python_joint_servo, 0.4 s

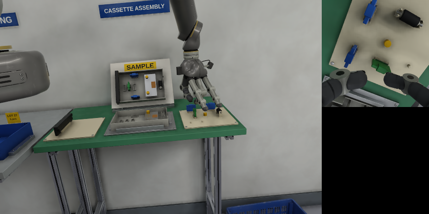R joints 20 68 41 78 147 -63 -24, 706 53 62, -1 -1 -100, -26 -97 1, 23, tips 0 -24 158, 30 125 157, 0 22 160, -30 124 157. Torso joints 854. Base. Camera 48 -560 338, 59 75 -31, 76 -64 -8
arm.servo_j([0.346, 1.179, 0.718, 1.359, 2.565, -1.101, -0.415])
arm.gripper.move(0.023)
arm.move_thumb(0.000, -0.024, 0.158)
arm.move_index(0.030, 0.125, 0.157)
arm.move_middle(0.000, 0.022, 0.160)
arm.move_ring(-0.030, 0.124, 0.157)
torso.move(0.854)
base.move(0.000, 0.000, 0.000)

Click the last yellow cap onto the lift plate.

arm.servo_j([0.367, 1.283, 0.758, 1.198, 2.550, -1.190, -0.250])
arm.move_middle(0.000, 0.023, 0.160)
arm.move_ring(-0.030, 0.125, 0.157)
